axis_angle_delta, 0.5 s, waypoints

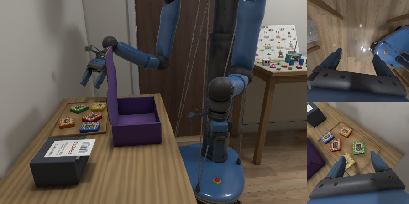R 590 -259 905, 69 17 -71, 24 -97 0, 75. L 453 311 751, 4 0 -100, -72 -69 -3, 94. Base. Camera 1060 646 1211, -64 -67 -38, -72 70 -3

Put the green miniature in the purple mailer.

right position: 6.4 1.8 -3.7; rotation: -0.10 -0.05 -0.99 2.1
left position: 0.1 0.0 -0.1; rotation: -0.25 0.97 -0.05 0.1
base: 0.0 0.0 0.0
